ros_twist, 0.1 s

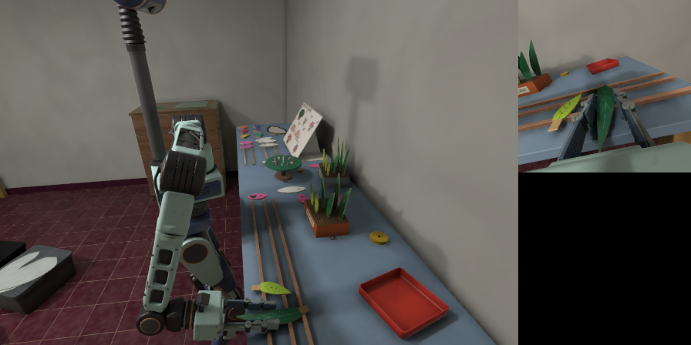R 84 -489 843, 93 -31 -17, -31 -95 1, 37. Base. Camera -93 -897 1460, 34 83 -43, 92 -40 -4

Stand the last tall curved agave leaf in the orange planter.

twist: {linear: {x: 0.003, y: 0.002, z: 0.050}, angular: {x: 0.00, y: 0.00, z: 0.00}}
gripper: {position: 0.030}
cmd_vel: {linear: {x: 0.000, y: 0.000}, angular: {z: 0.00}}
